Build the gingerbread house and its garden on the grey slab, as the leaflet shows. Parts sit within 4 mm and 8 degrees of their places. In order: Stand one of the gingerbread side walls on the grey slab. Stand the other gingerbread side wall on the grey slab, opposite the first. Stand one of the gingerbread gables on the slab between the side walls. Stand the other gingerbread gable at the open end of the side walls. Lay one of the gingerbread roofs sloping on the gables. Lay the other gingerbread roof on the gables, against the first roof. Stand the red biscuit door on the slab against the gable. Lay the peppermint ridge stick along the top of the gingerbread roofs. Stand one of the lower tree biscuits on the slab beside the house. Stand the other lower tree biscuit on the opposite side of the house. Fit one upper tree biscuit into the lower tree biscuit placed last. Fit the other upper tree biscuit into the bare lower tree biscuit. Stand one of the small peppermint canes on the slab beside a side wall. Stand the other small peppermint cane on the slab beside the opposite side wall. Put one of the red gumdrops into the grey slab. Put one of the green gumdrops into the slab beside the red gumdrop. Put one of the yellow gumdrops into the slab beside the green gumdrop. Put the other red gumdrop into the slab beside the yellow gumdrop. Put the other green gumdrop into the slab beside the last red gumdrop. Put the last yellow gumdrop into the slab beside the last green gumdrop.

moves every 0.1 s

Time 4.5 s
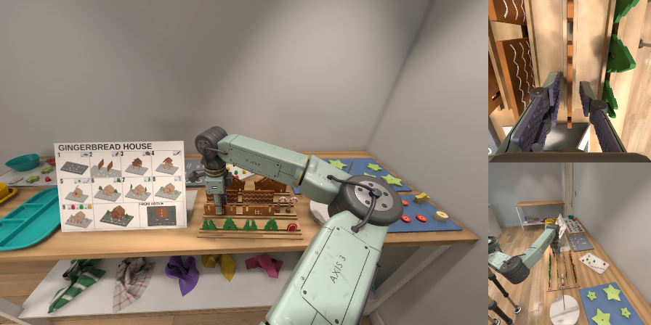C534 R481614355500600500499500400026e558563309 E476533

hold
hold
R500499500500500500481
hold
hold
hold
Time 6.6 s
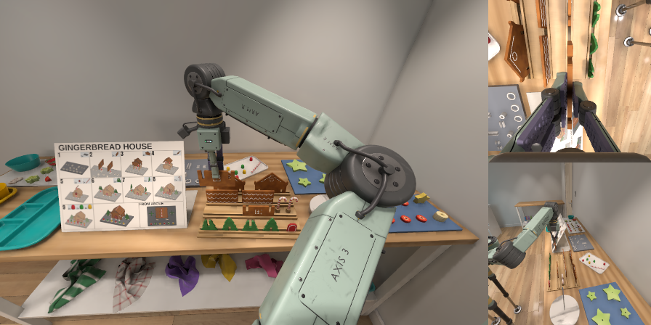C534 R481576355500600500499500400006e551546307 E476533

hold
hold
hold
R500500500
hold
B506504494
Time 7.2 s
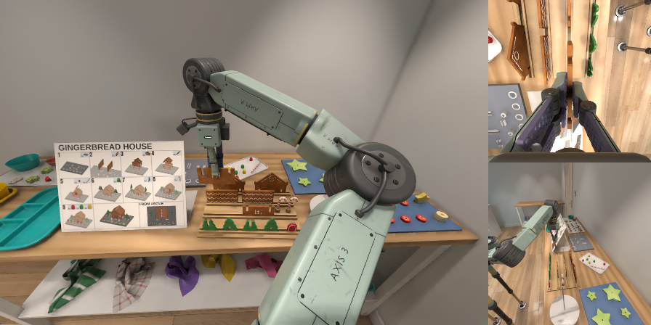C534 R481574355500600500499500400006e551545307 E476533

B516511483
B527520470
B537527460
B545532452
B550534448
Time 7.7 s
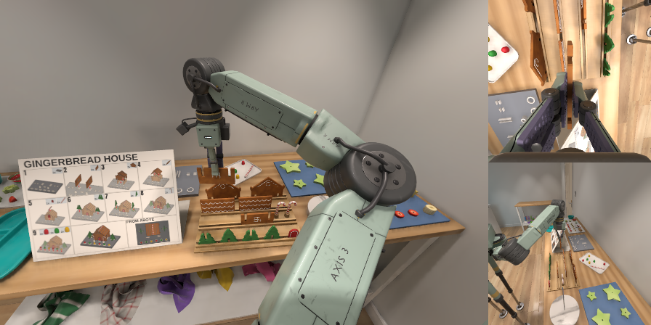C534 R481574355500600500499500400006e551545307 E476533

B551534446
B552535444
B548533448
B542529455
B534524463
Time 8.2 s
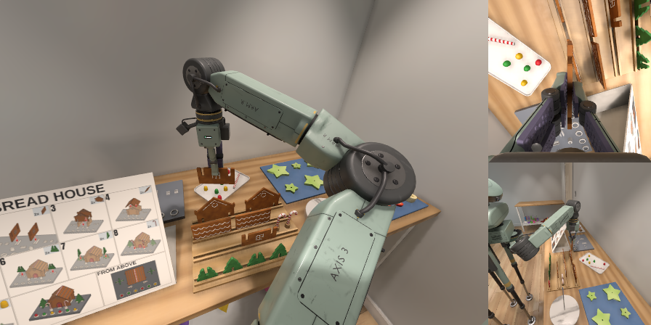C534 R481574355500600499499499400006e551545307 E476533

B524517474
R501499499501500500500 B513509486
hold
hold
hold
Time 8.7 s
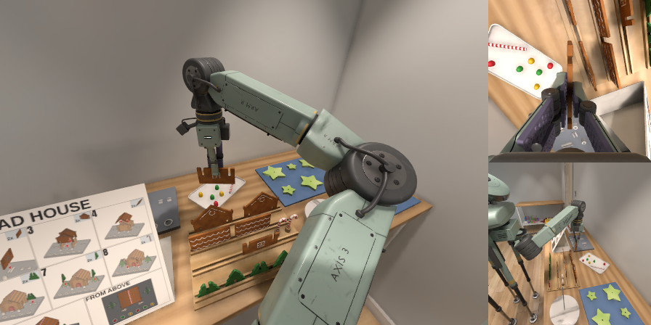C534 R481574355500600500499500400006e551545307 E476533

hold
hold
hold
R499493500
R497488500
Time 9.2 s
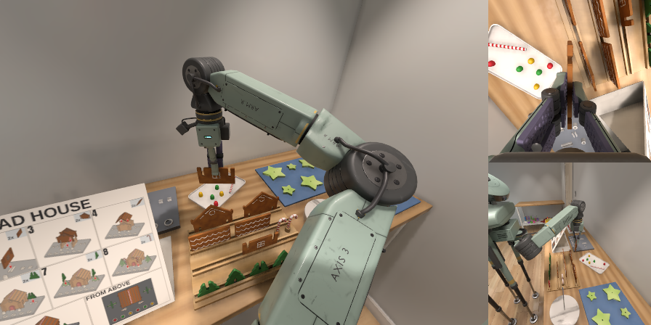C534 R481574355500600500499500400006e550544307 E476533

R487490500500503500500
R476497501500507500500
R463505502500512500500
R453510503500516500500
R449513502500517500500
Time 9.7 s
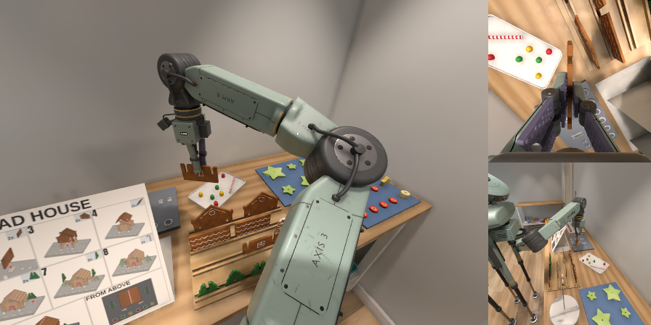C534 R466573355500600500482500402006e540540312 E476533

R448516502501518500500e465505524
R447518502501519500500e463509525
R448519503500518501500e462507521
R447519502500518501500e460512521
R448519502501519501500e459513519
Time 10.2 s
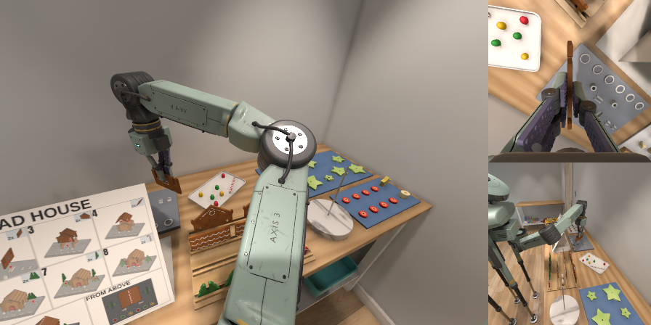C534 R440581356500600500454500411006e519543324 E476533

R449521502501519500500e458509514
R450521502500518500500
R448522502500518501500
R450523503501518501500
R449524503501519501500
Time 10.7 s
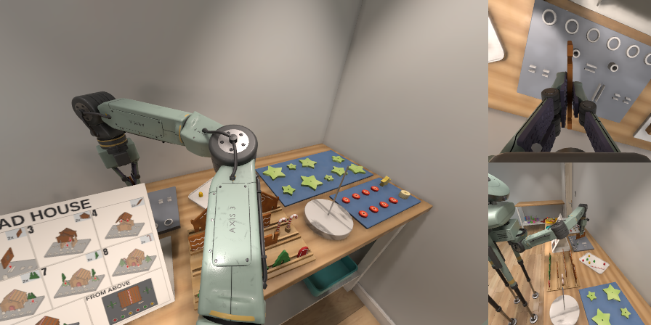C534 R410593357501600500424500435006e494547329 E476533

R451524503501518501500
R454524502501517500500
R460524502501515500500
R473519502500511501500
R486514501500506501500
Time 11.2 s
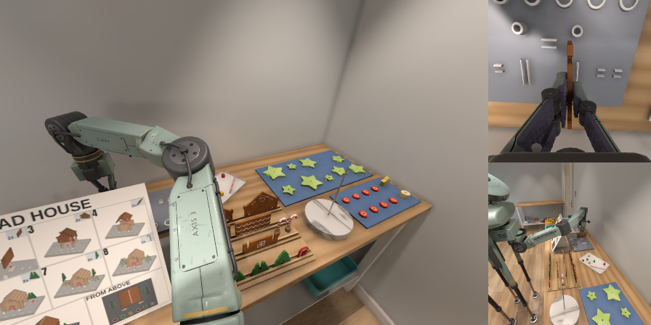C534 R389605358501600500410501457006e473554329 E476533

R495507501501503501500
hold
hold
hold
R500501500
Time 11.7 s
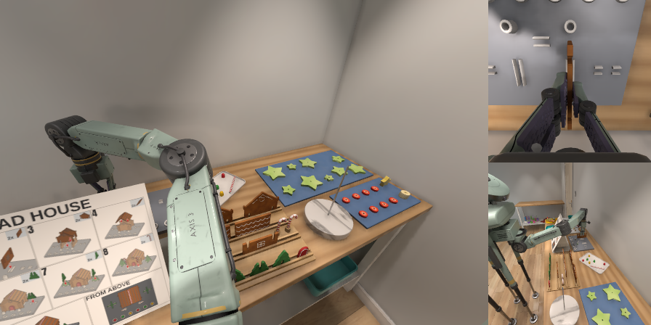C534 R387607358500600500408500461006e472554329 E476533

R500503501
R499505501500500501500
R499505501
R500505501
R500505500
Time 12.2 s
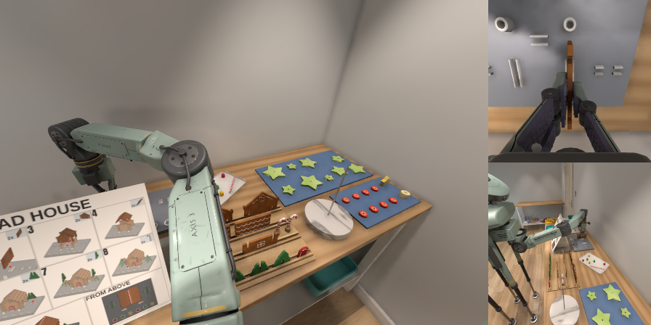C534 R386609359499600500408499461006e472556329 E476533

R500506500
R500506500
R500505500
R500503500
hold
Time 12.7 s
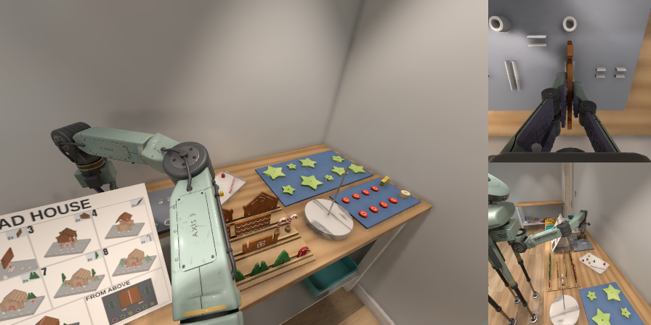C534 R386612359499600500408499461006e473557330 E476533

hold
R500500500499499500510
hold
R500500500500500500500
hold
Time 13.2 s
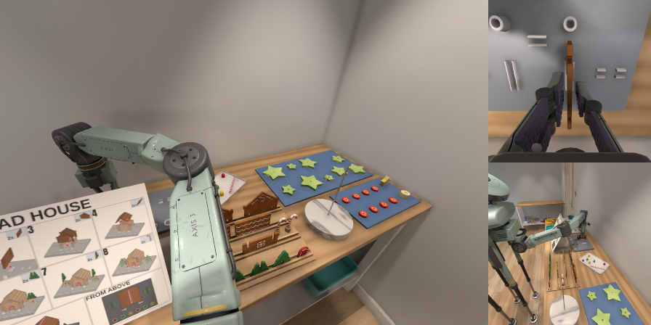C534 R386612359499600500408499461016e472557330 E476533

R500499500
R500493500
R501486500
R504480500
R510478500500498500500
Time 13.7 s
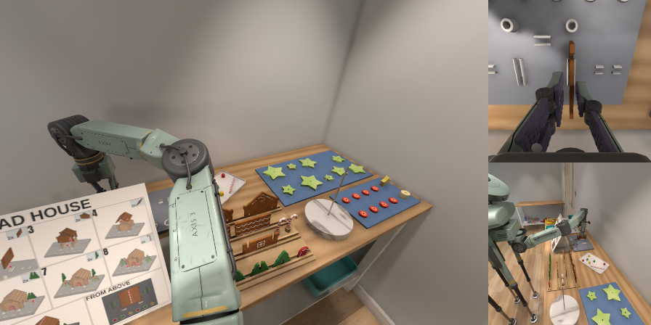C534 R388606359499600500408499460016e473555329 E476533

R524479500500493500500
R537483501500488500510
R548484501500485500500
R552486499499483500500
R555487498499482500500
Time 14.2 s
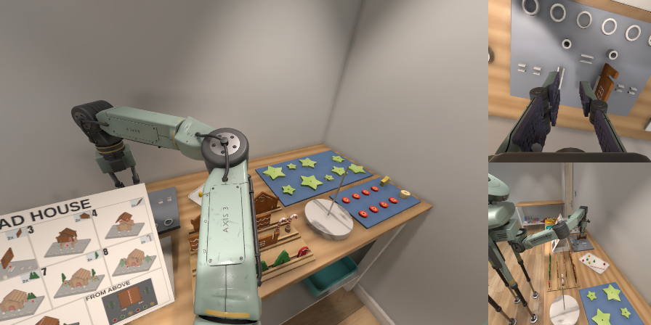C534 R410597359498600500421499439026e493549330 E476533

R554489497500483499500
R554490496500483499500
R555490494499483499500
R555491492499483499500
R554493491499483499500
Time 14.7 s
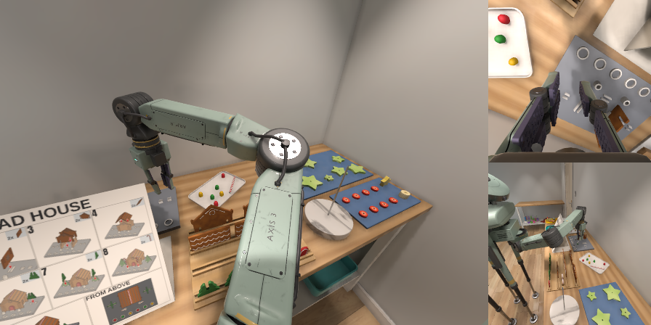C534 R439592356499600500444500417026e520547325 E476533

R554494489499482500500
R554494487499482500500
R554495485499483499500
R553496483499483499500
R552497482500483499500
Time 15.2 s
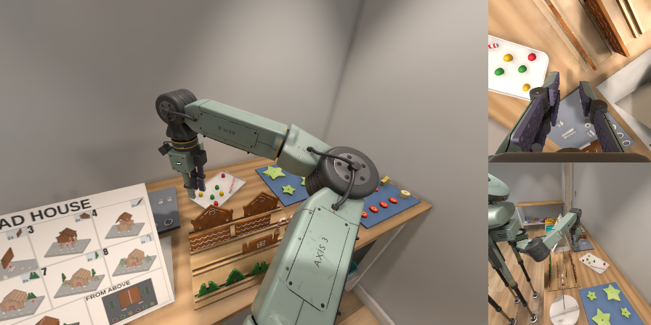C534 R465589349499600500470500405026e546551315 E476533

R552498481500483500500e542509468
R551500479499483500500e540504462
R552502477499482499500e538501456
R551504475499482499500e536500451
R549506475499483499500e533499447
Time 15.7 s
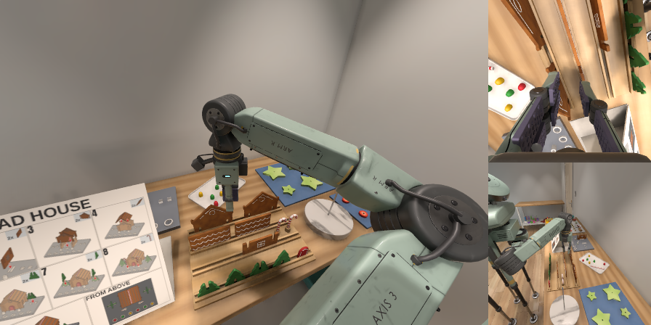C534 R495590336500600500505500400026e567554293 E476533

R547511474500483500500e530507448
R543516475500483500500e525509449
R536522479499485500500e519509454
R526525484499488499500e511504464
R515523491500491499500e507503476
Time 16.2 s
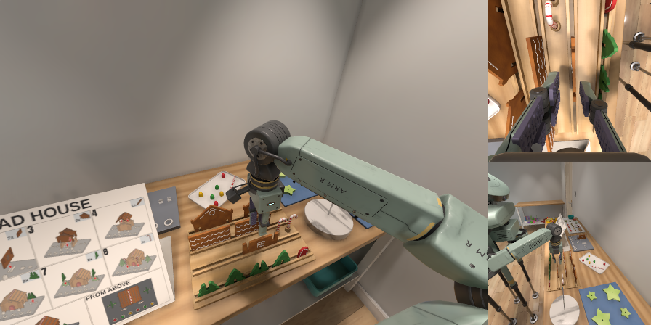C534 R513599326499600500529500404026e580558267 E476533

R506516496500495500500
R502508499
hold
hold
hold
R499504500
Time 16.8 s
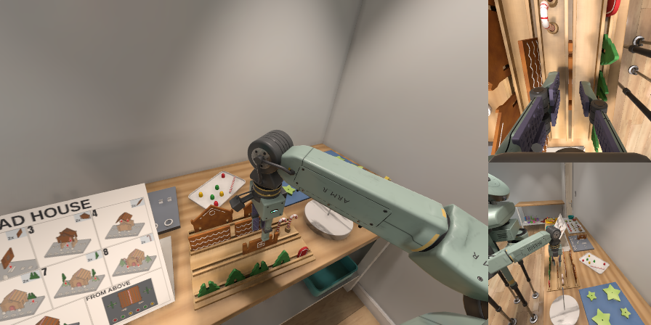C534 R515603325499600500534500406026e581559265 E476533

R499510499500500499500
R499515499
R499517499
R500516499
R500513500
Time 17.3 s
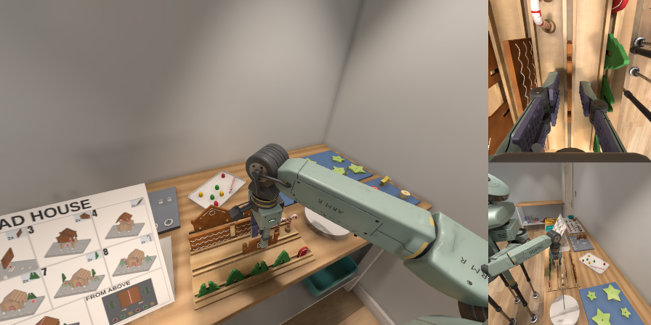C534 R514611324500600500534500406026e581562265 E476533

R500510500
R500508500
R500504500
hold
hold
R500500500500500500481
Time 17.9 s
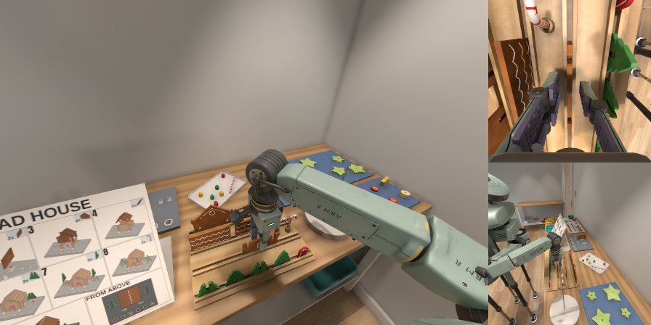C534 R514614324500600500534500406026e582564265 E476533

hold
hold
hold
hold
hold
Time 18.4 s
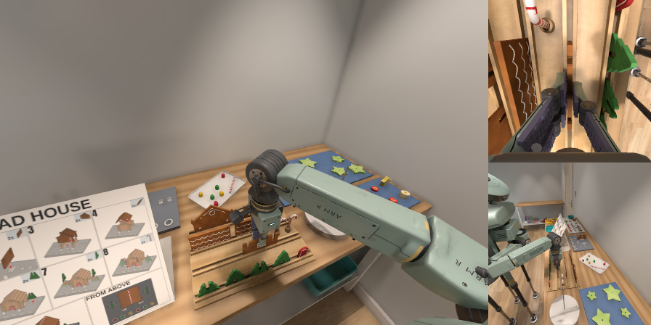C534 R514614324500600500534500406006e582564265 E476533

R500496500
R500489500
R499480501500501500500
R497469502500505500500
R490462504500510500500
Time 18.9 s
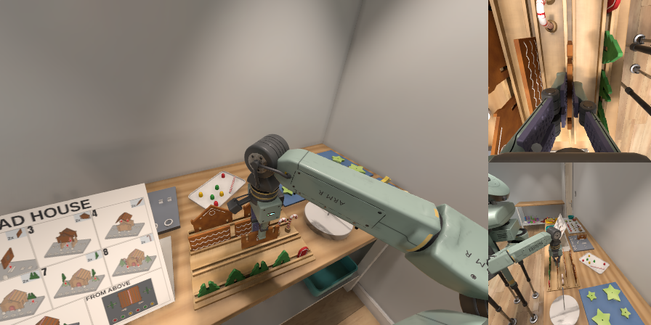C534 R514606324500600500531500405006e581560265 E476533

R481458508500514500500
R471460512500517500500e480469528
R463468515499517500500e478479539
R457476518500517500500e475491550
R453483520500518500500e472499556
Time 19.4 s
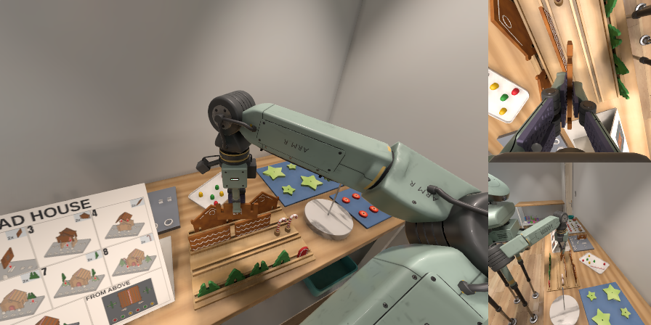C534 R495586332501600500498500400006e570547282 E476533

R451489519500518500500e469495549
R450493519500518500500e465495546
R451496519501518500500e463492539
R450500520501518500500e461489534
R451503520501518500500e461497534
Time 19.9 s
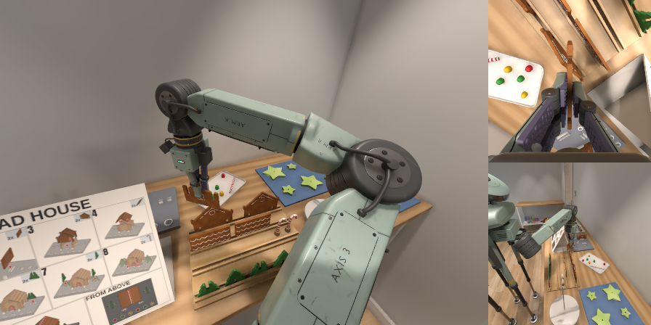C534 R468583342501600500466500406006e550543306 E476533

R450506520501518501500e459500533
R451509521500518501500e459499528
R451510521501518501500e457506529
R451512521501518500500e456510527
R452514520501518500500
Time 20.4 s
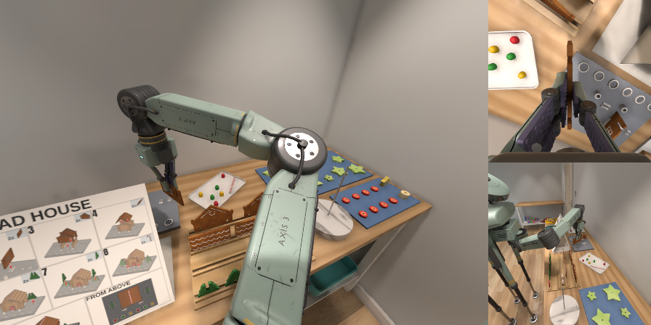C534 R442588353501600499437500423006e526545322 E476533

R453515520501518501500
R453517520501518501500
R455520520501517500500
R455523520501517500500
R459525518501517501500
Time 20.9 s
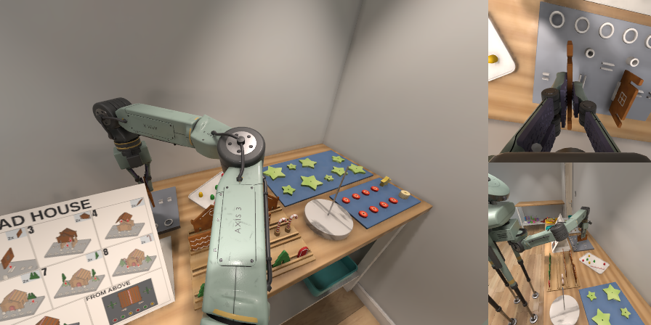C534 R417598363501600499415500447006e501548329 E476533

R466527516501516501500
R477525512501512501500
R488520507501507500500
R496512503501503500500
R500505502501501501500
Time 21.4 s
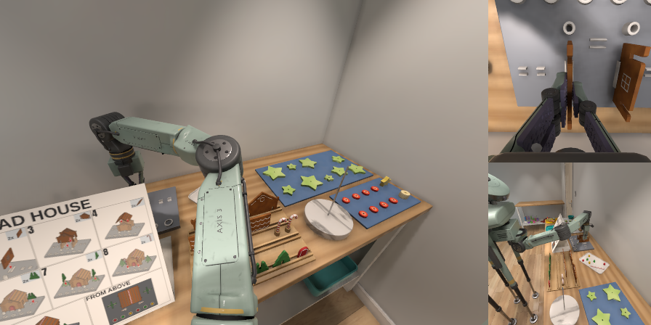C534 R407608367501600499408501461006e490554332 E476533

R501501501
hold
hold
R500501501
R500503501501500500500
R500505501
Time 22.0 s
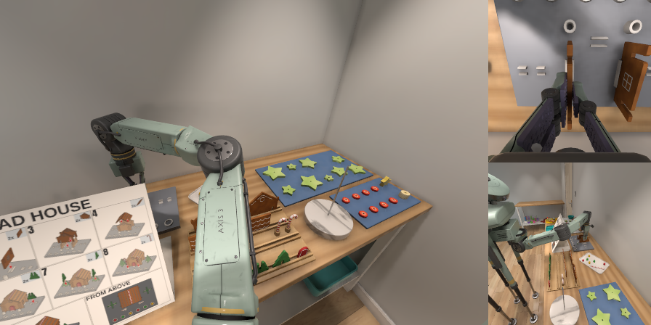C534 R408608367500600500408500461006e490554332 E476533

R500505501501500501500
R500505501
R500505500
R500505500
R500505500
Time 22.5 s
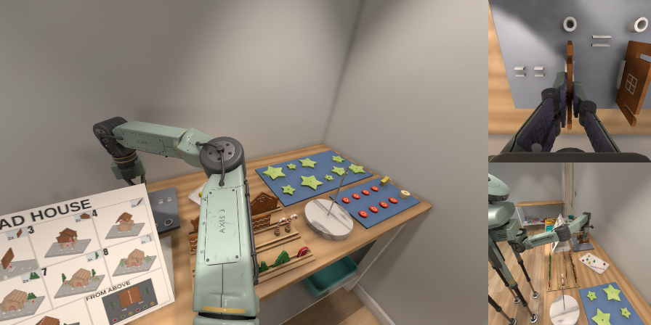C534 R408611368499600501408500461006e491555332 E476533

R500504500
hold
hold
hold
R500500500500500500510
hold
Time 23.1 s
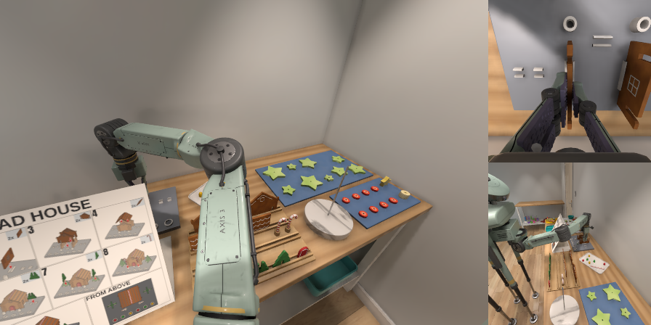C534 R408612368499600501408500461006e491555332 E476533

hold
hold
hold
hold
R500496500
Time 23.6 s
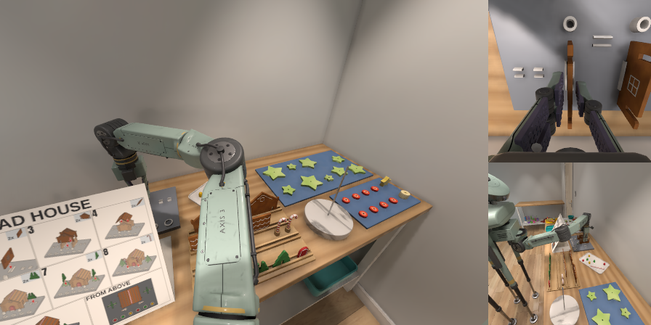C534 R408612368499600501408500461016e491555332 E476533

R500490500
R501484499
R504480499
R513479499500496500500
R525481498500490500500
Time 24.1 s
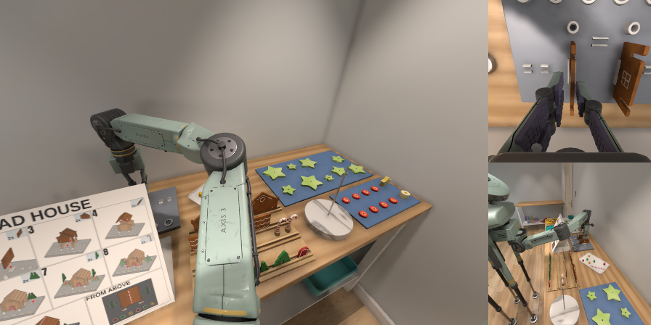C534 R410604367499600501409500459016e493551331 E476533

R536486496500486499510
R541487496499483499500
R544488496499482500500
R546490495499482500500
R547491495500481500500
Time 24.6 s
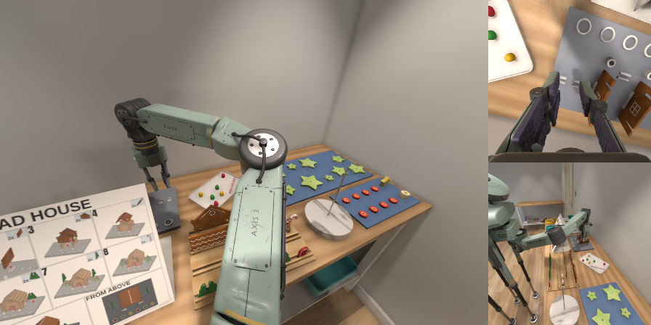C534 R429597365499600501423500436026e514548328 E476533

R545491495499481499500
R545492496499482499500
R546492496499482500500
R546493496499482500500
R546493495499481499500
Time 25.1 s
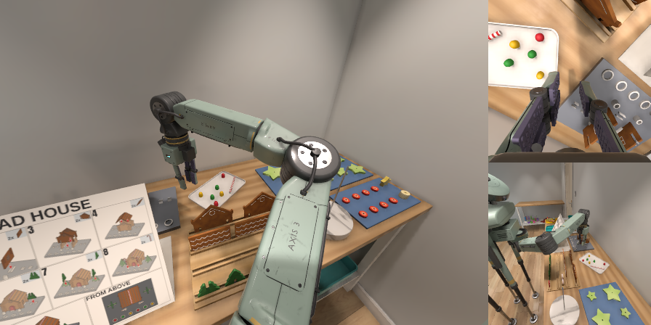C534 R457592363499600500453500412026e535550320 E476533

R546494495500481499500
R546494496500482499500
R545495496499482499500
R545495496499482500500
R546496495500482500500e528504476
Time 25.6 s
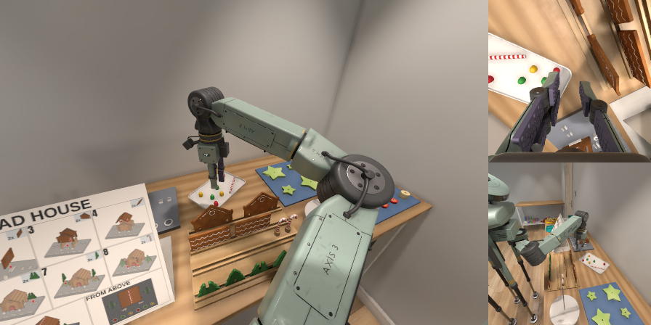C534 R481589360499600500486500401026e553554310 E476533

R547496495500482499500e526497472
R546496495500482499500e523498473
R545497496499482499500e521495471
R545500496499482500500e520498472
R542501496500483500500e518502475
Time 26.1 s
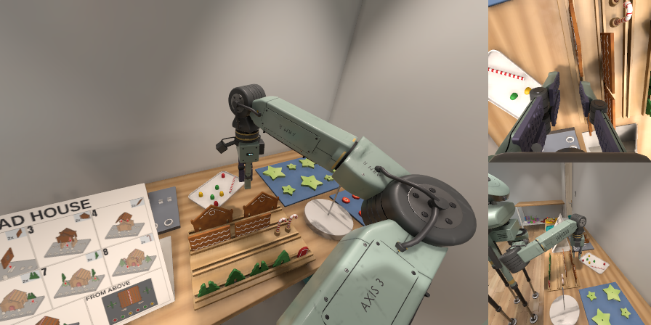C534 R506588358500600500519500402026e566553295 E476533

R534503496500486499500e513497477
R522505497500491499500e507495484
R512505499e504498491
R505503500500499500500
hold
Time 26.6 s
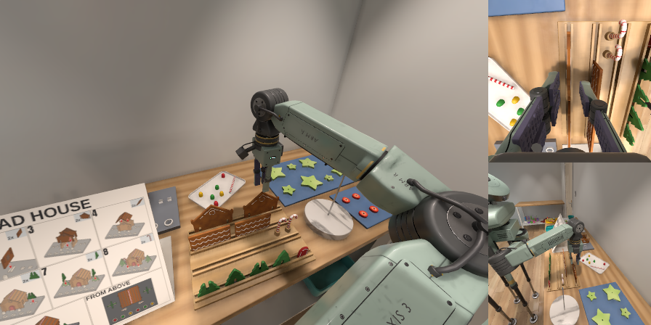C534 R517590357500600500533500406026e570553287 E476533

hold
R499505500
R499511501
R500517501499499500500
R500520501
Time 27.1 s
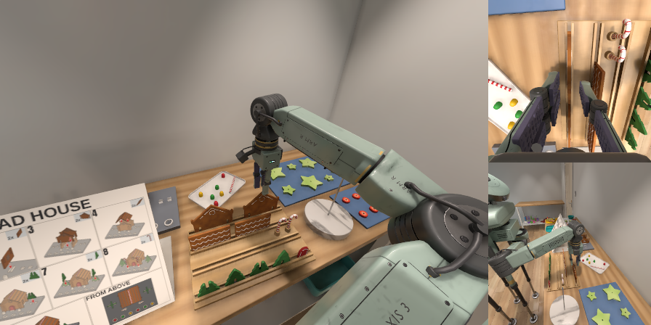C534 R517594357500600500534500406026e571555288 E476533

R500519501
R500516500
R500512500
R500509500
hold
